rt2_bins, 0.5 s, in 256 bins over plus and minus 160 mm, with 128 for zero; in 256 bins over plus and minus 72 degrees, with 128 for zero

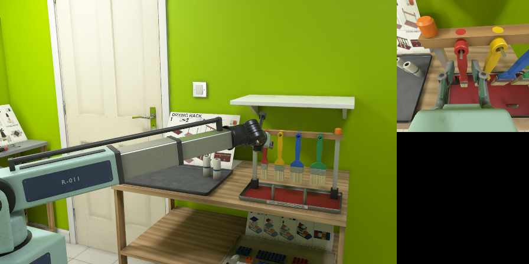R 888 -475 1010, 91 2 -41, 2 -100 -1, 38. Base. Camera -462 -796 1337, 89 41 -19, 41 -91 -2

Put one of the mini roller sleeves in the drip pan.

0 113 154 134 129 137 126 112 128 128 128
